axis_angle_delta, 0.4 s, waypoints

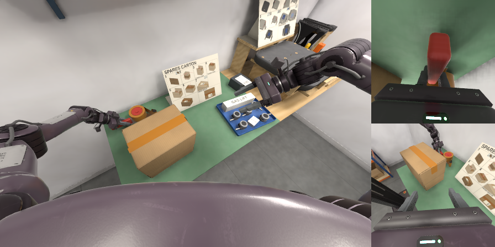R 468 -218 1118, 1 76 -64, 100 -1 0, 80. L 581 391 791, 32 -55 -77, 86 51 -1, 22. Base. Head 0 57. Camera 126 1 1489, 54 0 -84, 0 -100 0

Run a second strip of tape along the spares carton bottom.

right position: 0.0 0.0 0.0
left position: 0.1 -0.1 -1.0; rotation: -0.08 -0.99 -0.09 0.5; gripper: 6.0
base: 0.0 0.0 0.0
